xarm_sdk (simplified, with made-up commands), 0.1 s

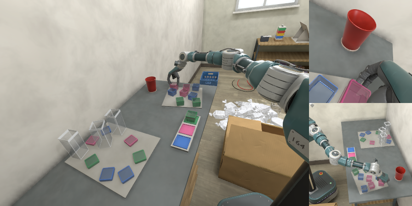R 256 -807 63, 2 19 -98, 70 -70 -12, 49, tips 15 14 124, 24 78 125, 6 78 125, -10 43 56, -22 42 51. Base. Camera 482 177 577, -4 -83 -56, -98 14 -13
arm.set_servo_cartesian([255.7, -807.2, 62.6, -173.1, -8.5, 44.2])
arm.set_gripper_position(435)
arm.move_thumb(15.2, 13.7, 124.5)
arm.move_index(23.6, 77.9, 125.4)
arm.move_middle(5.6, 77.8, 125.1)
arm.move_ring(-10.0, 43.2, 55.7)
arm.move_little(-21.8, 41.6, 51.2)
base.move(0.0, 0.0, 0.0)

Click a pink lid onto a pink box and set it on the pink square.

arm.set_servo_cartesian([255.3, -802.3, 58.4, -175.1, -6.6, 44.4])
arm.set_gripper_position(304)
arm.move_thumb(19.2, 59.6, 108.5)
arm.move_index(21.5, 53.6, 119.4)
arm.move_middle(5.2, 54.1, 117.2)
arm.move_ring(-10.4, 42.7, 55.8)
arm.move_little(-21.2, 41.1, 51.6)
